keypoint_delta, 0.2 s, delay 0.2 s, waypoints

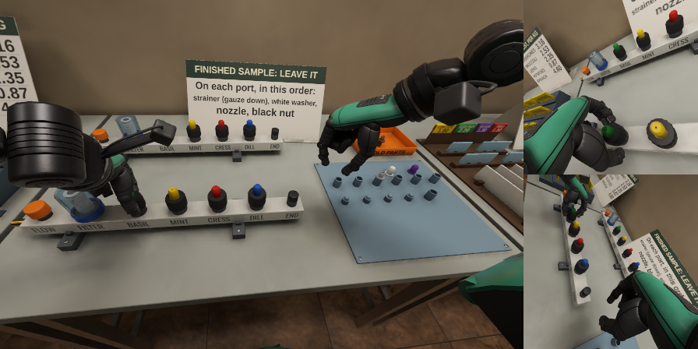R 148 236 281, 0 100 0, -81 0 59, 13, tips 15 27 124, 15 66 126, 7 43 74, -10 40 66, -22 39 59. L -235 319 250, 1 100 0, 55 -1 -84, 45, tips 15 -17 124, 23 -77 125, 7 -76 125, -10 -42 63, -22 -40 58. Base. Head -19 36. Camera 408, 3 69 72, 100 -5 0

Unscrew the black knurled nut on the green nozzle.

R500500500496500502504500498t500500500i500500500m500500500r500500500l500500500 L500500499453501487551500514t500499500i500499500m500500500r500501502l500500501 B500500500 E501500
